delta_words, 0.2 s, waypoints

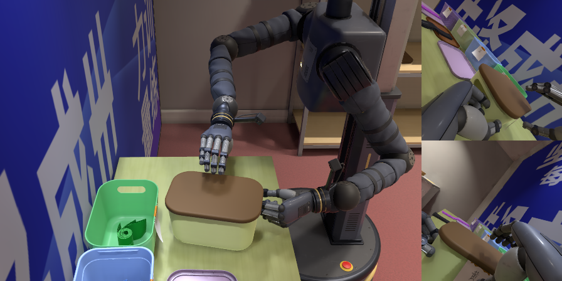R 27 676 857, -11 69 -71, -10 -72 -69, 76, tips 15 1 124, 21 92 125, 4 92 125, -13 93 122, -27 93 108. L 118 728 821, -88 11 47, 47 0 88, 3, tips 15 -32 124, 16 -57 126, 6 -43 71, -10 -40 63, -21 -39 57. Camera 814, 0 56 83, 100 -1 0

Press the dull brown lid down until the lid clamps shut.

R left 1 down 11 near 1 tipaway 2 ccw 1 open 11t500496500i500506500m500506500r500506500l500506497 L right 0 close 3t500498500i501502500m500500500r500500500l501500502
